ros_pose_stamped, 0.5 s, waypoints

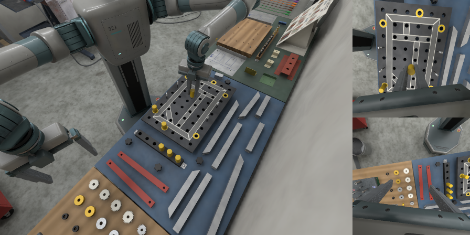R 585 -438 259, 0 0 -100, 0 100 0, 128. L 515 106 137, 0 -1 -100, 86 50 0, 23. Base. Camera 899 -263 755, -44 30 -85, 60 80 -2
right_pose: {position: {x: 0.5853, y: -0.4377, z: 0.2590}, orientation: {x: 0.000, y: -1.000, z: -0.001, w: 0.001}}
right_gripper: {position: 0.1280}
left_pose: {position: {x: 0.5155, y: 0.1062, z: 0.1373}, orientation: {x: 0.498, y: 0.867, z: -0.001, w: 0.003}}
left_gripper: {position: 0.0229}
base: {forward: 0.0000, left: 0.0000, turn_left: 0.000}

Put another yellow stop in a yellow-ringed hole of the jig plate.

right_pose: {position: {x: 0.5852, y: -0.4372, z: 0.2593}, orientation: {x: 0.000, y: -1.000, z: 0.000, w: 0.001}}
left_pose: {position: {x: 0.4756, y: 0.2839, z: 0.1278}, orientation: {x: 0.498, y: 0.867, z: 0.000, w: 0.000}}
left_gripper: {position: 0.0119}
